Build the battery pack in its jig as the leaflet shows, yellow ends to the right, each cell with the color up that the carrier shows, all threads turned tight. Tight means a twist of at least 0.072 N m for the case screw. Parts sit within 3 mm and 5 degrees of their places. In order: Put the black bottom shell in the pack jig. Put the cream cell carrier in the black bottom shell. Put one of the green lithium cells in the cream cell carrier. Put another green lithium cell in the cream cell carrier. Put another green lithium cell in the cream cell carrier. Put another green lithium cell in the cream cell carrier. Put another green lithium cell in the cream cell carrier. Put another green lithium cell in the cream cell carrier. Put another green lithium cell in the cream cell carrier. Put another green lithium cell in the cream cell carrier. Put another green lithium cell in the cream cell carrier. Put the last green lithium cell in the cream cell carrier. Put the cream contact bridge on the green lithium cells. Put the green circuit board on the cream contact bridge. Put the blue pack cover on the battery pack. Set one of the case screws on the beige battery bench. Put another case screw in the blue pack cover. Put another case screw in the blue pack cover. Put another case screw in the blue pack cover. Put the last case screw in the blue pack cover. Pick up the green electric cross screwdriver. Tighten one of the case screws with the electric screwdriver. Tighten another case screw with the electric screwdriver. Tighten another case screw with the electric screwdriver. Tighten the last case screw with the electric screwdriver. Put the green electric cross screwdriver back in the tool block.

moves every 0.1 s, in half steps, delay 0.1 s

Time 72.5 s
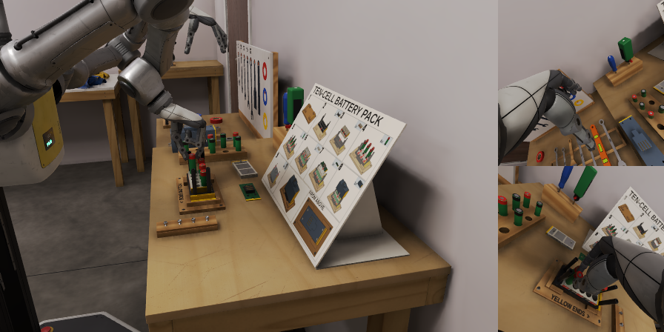C522 R456591495502600499598499522004t516537634i517565635m507548568r489546560e458491425 L457533598500600500402500478104t509510633i525388635m506387635r489387631e374537633

Rt500504499i500496499
Rt500499500i500501500
hold
Ri500501500
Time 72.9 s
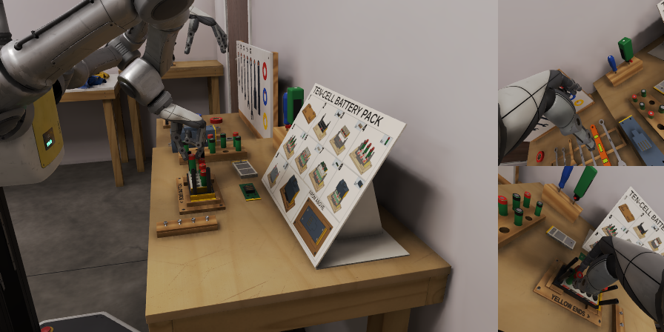C522 R456591495502600499598499522007t516535634i517566635m507548568r489546560e458491425 L457533598500600500402500478104t509510633i525388635m506387635r489387631e374537633

Rt500500499i500501500
Rt500498500i500504500
Rt500496500i500506500
hold
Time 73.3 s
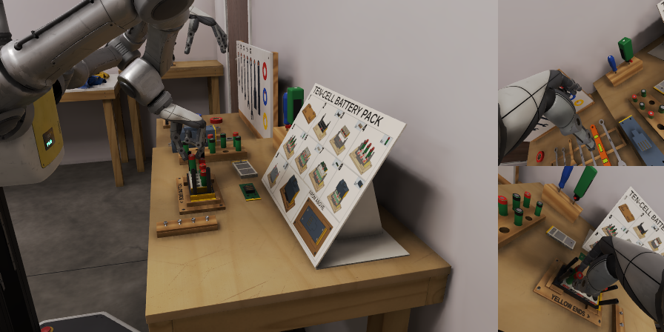C522 R456591495502600499598499522008t516534634i517567635m507548568r489546560e458491425 L457533598500600500402500478104t509510633i525388635m506387635r489387631e374537633

Ri499505500
R498496498
R498480498t500501500e492484496
R500464502
